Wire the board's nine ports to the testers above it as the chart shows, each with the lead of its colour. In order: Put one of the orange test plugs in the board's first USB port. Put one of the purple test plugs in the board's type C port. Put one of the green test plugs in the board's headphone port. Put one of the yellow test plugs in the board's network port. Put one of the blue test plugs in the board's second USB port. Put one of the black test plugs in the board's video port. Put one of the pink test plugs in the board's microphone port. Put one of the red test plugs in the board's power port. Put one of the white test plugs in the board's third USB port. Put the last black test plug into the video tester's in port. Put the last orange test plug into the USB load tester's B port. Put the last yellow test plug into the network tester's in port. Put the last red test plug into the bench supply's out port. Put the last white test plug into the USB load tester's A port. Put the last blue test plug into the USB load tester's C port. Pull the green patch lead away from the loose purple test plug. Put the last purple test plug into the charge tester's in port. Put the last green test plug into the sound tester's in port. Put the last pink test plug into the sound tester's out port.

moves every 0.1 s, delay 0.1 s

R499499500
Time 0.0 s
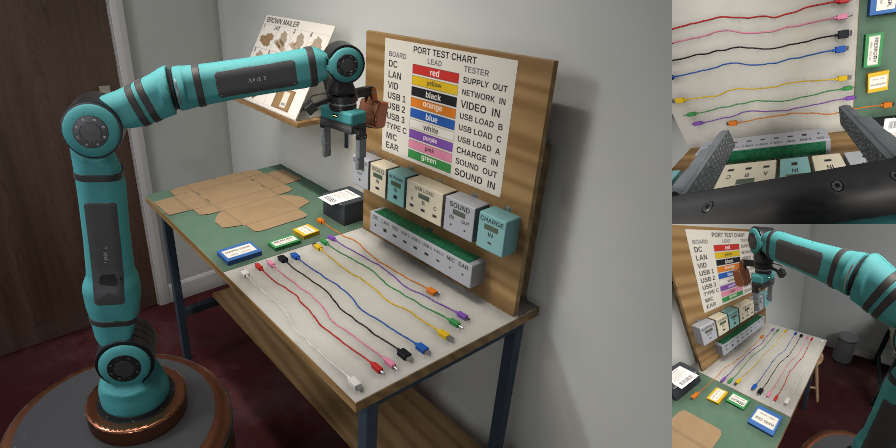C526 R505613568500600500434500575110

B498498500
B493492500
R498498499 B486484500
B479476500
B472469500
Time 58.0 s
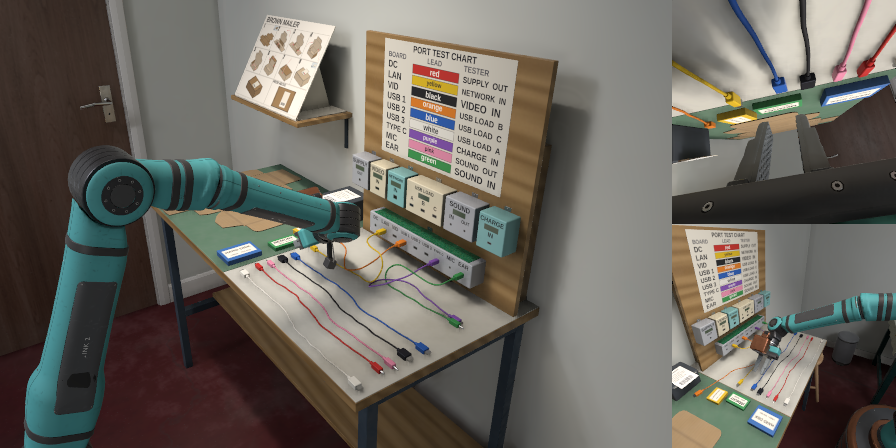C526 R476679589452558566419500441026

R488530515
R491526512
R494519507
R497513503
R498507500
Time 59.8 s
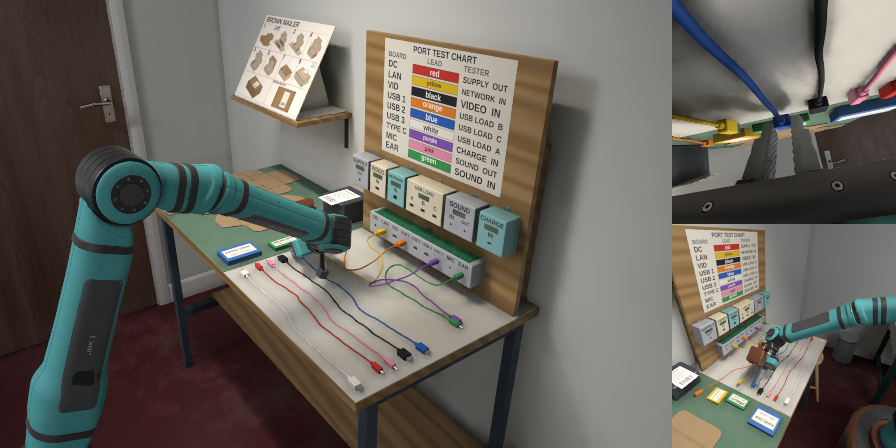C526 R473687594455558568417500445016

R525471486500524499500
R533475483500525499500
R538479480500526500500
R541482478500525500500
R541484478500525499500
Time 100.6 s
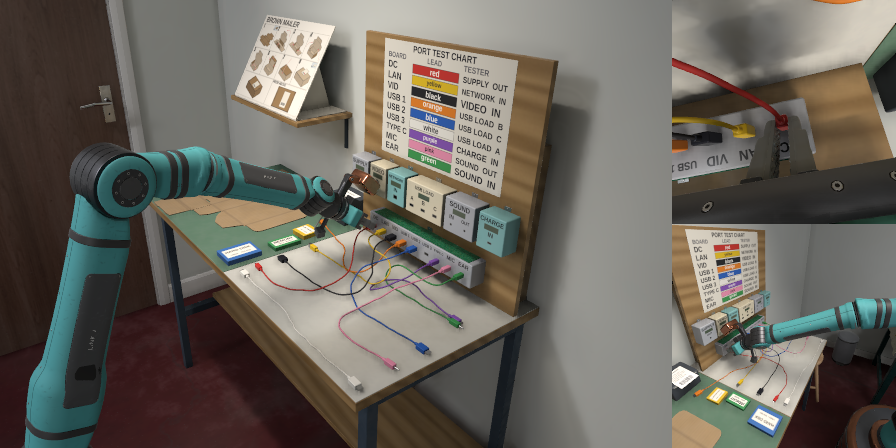C526 R526674607566558547442500581011

hold
R498499498500500500512
hold
hold
hold
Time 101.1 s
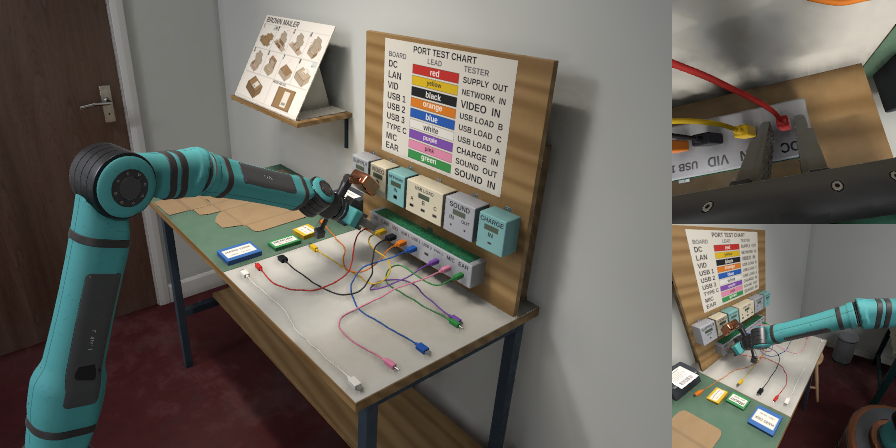C526 R526674607566558547442500581023

R495496496
R488491491
R477484484500498500500
R466479477500495500500
R461479475499492501500
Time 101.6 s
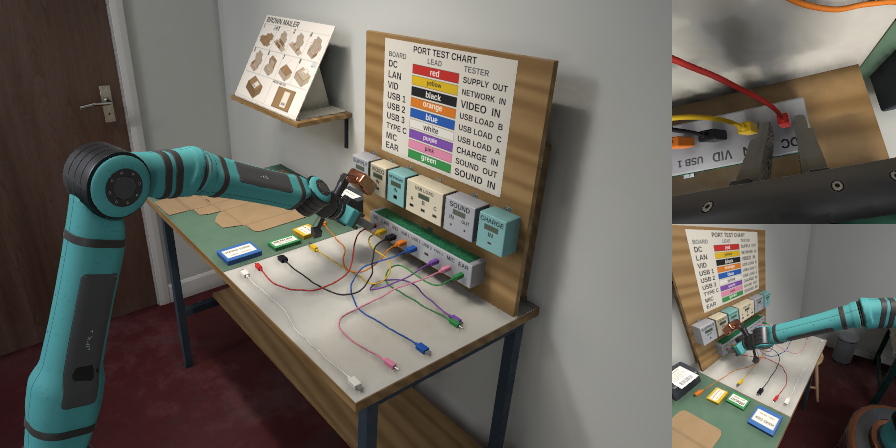C526 R522672604566558548441500581023

R462484476498489502500
R466488480498487503500
R469492483498485503500
R470493484497484503500
R471493485497483503500
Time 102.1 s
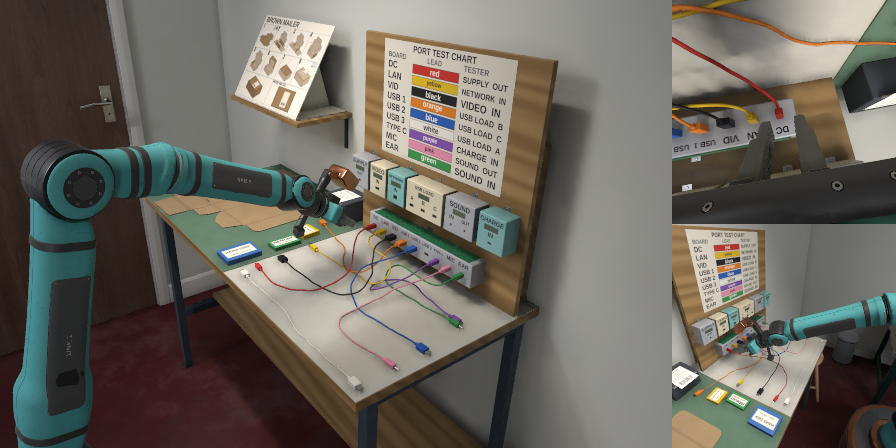C526 R509667596557561555431500572023

R470494485496482504503
R467493484495480504500
R464492483494478504500
R461492482494476504500
R461493481495475503500
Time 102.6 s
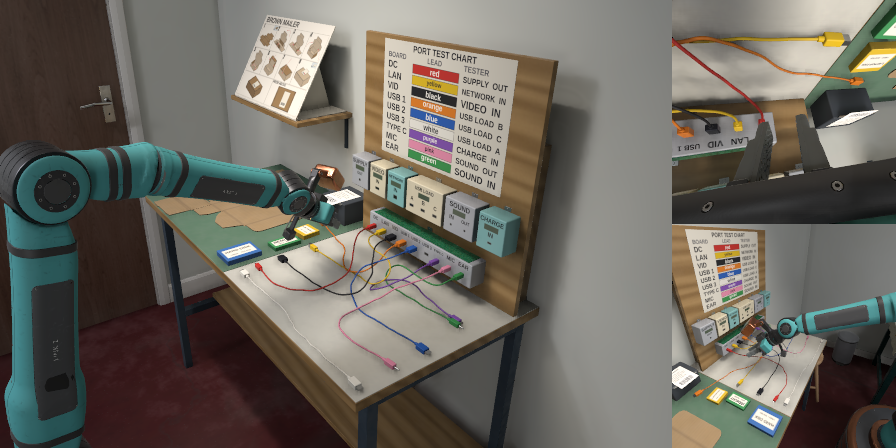C526 R497665590540567563415500553026

R460495481496475502500
R460497480498475501500
R459500480499475501500
R460504479502475501500
R460508480504475500500
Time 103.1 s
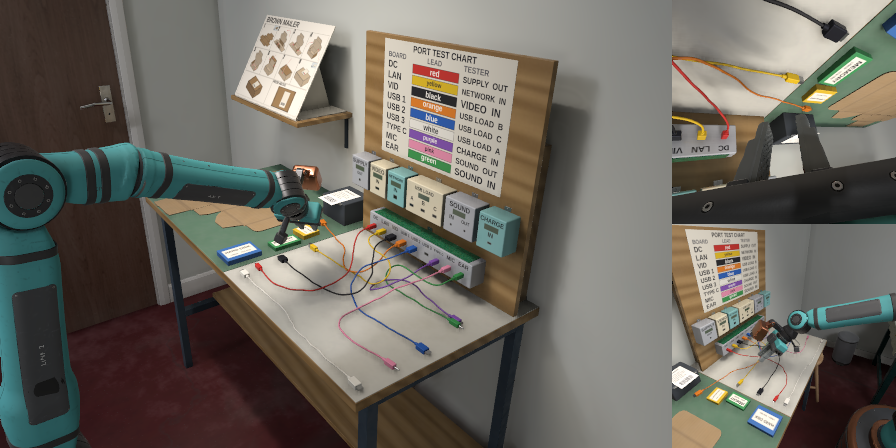C526 R482663582516571569403501522026

R461511480506475500500
R461513480507475500500
R461514480507476501500
R462514481507476502500
R462514480507476502503
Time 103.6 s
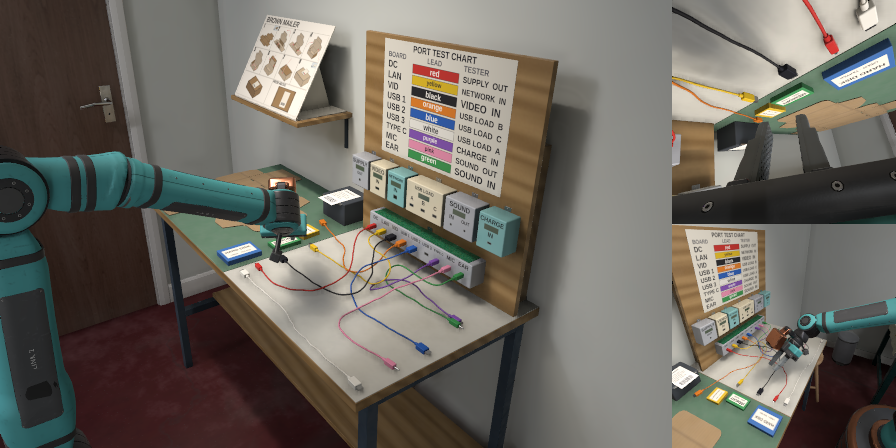C526 R466668574492565575401501489026

R461515480506475502500
R462515480505476502500
R464514481503478502500
R469512484501481502500
R475510487500484501500
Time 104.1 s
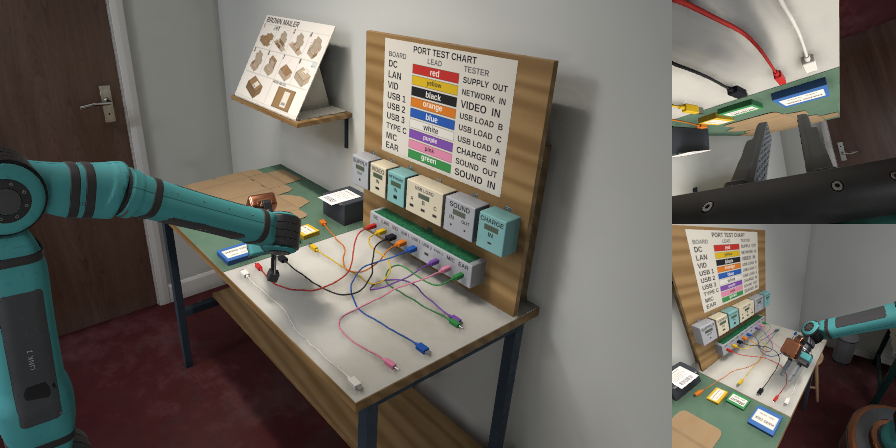C526 R452673567467558574409501459029

R482507490499488501500
R489504494
hold
hold
hold
